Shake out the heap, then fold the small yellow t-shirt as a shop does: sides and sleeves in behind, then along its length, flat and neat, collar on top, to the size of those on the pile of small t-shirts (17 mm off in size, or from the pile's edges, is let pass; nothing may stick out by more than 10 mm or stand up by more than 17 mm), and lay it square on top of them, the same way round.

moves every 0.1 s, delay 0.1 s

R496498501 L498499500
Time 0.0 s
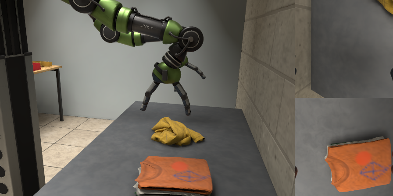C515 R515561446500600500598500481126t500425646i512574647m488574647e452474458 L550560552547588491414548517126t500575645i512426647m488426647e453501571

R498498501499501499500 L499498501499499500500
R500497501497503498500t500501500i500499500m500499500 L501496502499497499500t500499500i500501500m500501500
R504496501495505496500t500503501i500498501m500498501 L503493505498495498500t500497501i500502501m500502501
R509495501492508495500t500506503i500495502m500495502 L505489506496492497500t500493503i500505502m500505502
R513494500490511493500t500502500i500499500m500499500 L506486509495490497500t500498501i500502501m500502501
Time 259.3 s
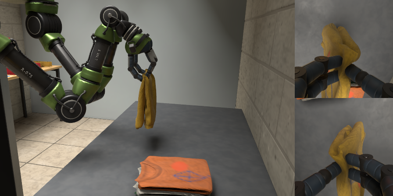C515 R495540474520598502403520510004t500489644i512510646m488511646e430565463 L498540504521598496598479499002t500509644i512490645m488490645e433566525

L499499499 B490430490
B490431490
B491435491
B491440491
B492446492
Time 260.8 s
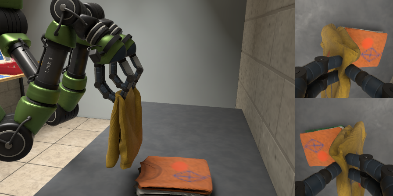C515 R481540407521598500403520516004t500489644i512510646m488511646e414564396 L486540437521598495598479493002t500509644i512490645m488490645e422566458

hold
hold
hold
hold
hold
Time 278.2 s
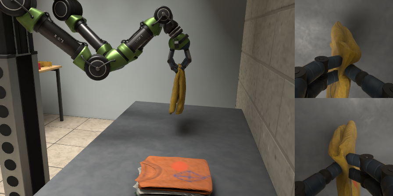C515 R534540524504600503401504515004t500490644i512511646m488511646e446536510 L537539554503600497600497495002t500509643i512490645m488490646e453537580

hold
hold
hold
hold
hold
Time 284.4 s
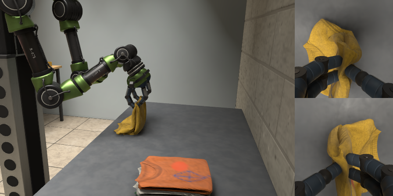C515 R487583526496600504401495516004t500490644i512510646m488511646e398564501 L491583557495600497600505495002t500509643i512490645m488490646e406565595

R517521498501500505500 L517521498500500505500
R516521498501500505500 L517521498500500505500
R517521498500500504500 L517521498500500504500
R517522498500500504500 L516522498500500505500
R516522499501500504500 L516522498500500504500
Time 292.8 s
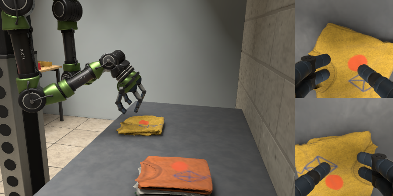C515 R478587522511599501401511512037t500472645i512526646m488527647e381567496 L481587559511599496599489491037t500528645i512474646m488473646e390567603

R476519497500496497500t500501500 L476519500501504498500t500497500i500502500m500502500
R479520497500496497500i500501500 L478520500500504498500t500501500i500499500m500499500
R482521498499496497500 L481521501500504498500t500498500i500502500m500502500
R485522499499496498500 L484522501500504498500t500500501i500500501m500500501
R487523500 L488523501500504498500
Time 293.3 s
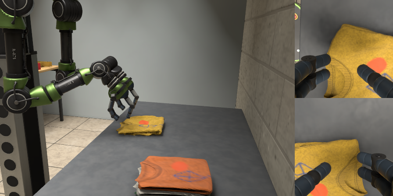C515 R470595521514599501401514506036t500473645i512526647m488526647e369566491 L473595560513599496598486486035t500527645i512474646m488474646e380566610

R490524501500498499500 L490524501
R492526501 L492526501
R494528500500499499500 L494528501
R496527500 L496527501
R498525500 L497525500
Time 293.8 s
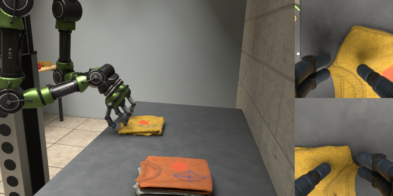C515 R467605521515599501401515504036t500473645i512526647m488526647e363566488 L470605560514599495597485483036t500527646i512474647m488474647e375565614

R498520500 L498519500
R499515500t500502500i500497500m500497500 L499515500t500498499i500502499m500502499
R500509500t500503499i500497499m500497499 L501508500t500495499i500504499m500504499
R501504500t500502500i500497500m500497500 L502504500t500496500i500504500m500504500
R503501500 L503501499t500498500i500502500m500502500
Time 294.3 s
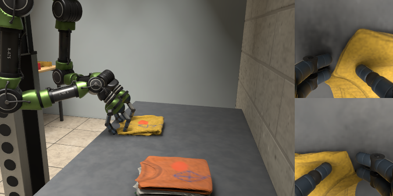C515 R467612522516599501401516504031t500475645i512524646m488524646e362565487 L470612560514599495597485483029t500523645i512477646m488477646e374565614

R503500500t500505499i500496499m500496499 L503500499t500495498i500504499m500505499
R504500500t500510497i500493498m500493498 L503500499t500491497i500507498m500508498
R504500500t500510497i500492498m500492498 L504499499t500493498i500506499m500506499
R504499500m500494499 Lt500493498i500506498m500506498
R503499500t500505499i500495499m500495499 L503499500t500494499i500505499m500505499
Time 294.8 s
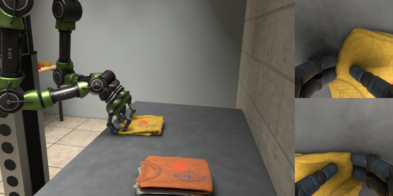C515 R468612521516599501401516504015t500484642i512517644m488516645e363565488 L471612560514599495597485483015t500515643i512484645m488484645e374565614

R503499500t500504500i500496500m500496500 L503499500i500505499
R503499500m500496500 L503499500t500496500m500504500
R503499500t500504500i500497500 L503499499i500503500m500504500
R503499500t500504499i500496499m500496499 L503499499t500497499i500503500
R502499500t500504499m500495498 Lt500497499i500504500m500503499
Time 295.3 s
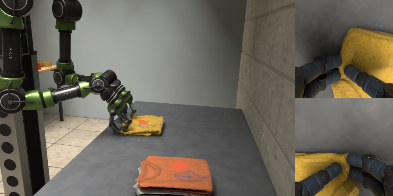C515 R470612521516599501401516504006t500489642i512512644m488512645e364566488 L472612559514599495597485483002t500509642i512489644m488490645e375565613

Ri500496500m500495499 L501499500t500497499m500503499
Rt500503499i500497500 Li500503500
Lt500498500m500503500
Rt500504499i500497499m500496499
Lt500497500i500502500
Ri500497499 Li500503499m500503499
Rt500504499m500496499 Lt500496499m500504499
Li500503499
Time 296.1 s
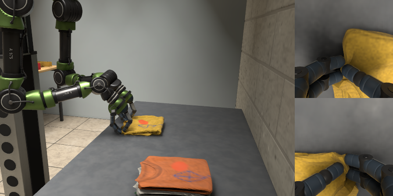C515 R470611521516599501401516504001t500491643i512509645m488509645e364566489 L473611559514599495597485483000t500506643i512494645m488493645e376566612

Ri500496499 Li500504499
Rm500495498 Lm500505499
Rt500505498
Lt500495498m500505498
Li500504499
hold
R499498500 L499498500
R499496500 L499495500i500504498m500505498
R500492500 L500492500
R500489500500500501500 L500489500
R500486500 L500487500
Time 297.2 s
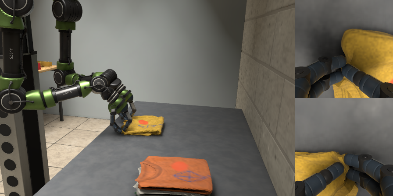C515 R470610521516599501401516504000t500491643i512508645m488509645e364566489 L473610559515599495597485483000t500506643i512494645m488493645e376566612

R500485500 L501485500500499501500
R501484500500501501500 L501484500
R502483500 L502483500
R503483500 L502483500
R503483500 L503483500
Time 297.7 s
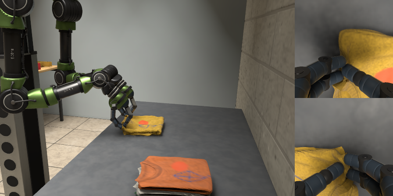C515 R471604521514599501401514504000t500492643i512508645m488509645e366566490 L474604559514599495598486484000t500506643i512494645m488493645e377566611

R504483499500501501500 L504483500
R504483499 L504483499500499501500
R505483499 L505483499
R506484499 L505484499
R505485499500500501500 L505486499
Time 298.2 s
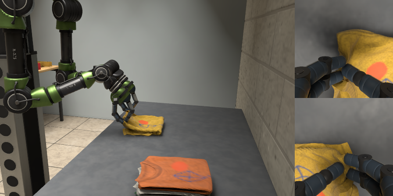C515 R473598521514599501401513505000t500492643i512508645m488509645e370566491 L476598559513599495598486485000t500506643i512494645m488493645e380566609

R505487500 L505487499500500501500
R504489500 L504489500
R503492500 L503492500
R502495500 L502494500
hold
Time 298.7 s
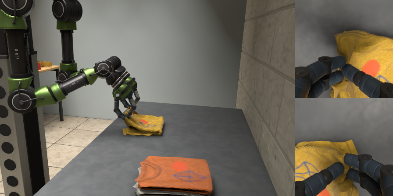C515 R475594521513599501401513505000t500492643i512508645m488509645e373567492 L478594559512599495598488485000t500506643i512494645m488493645e383567607

R500498500
hold
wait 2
R501495500 L501496500
R504491500500501500500 L504492500
R509485499 L509485499500499501500
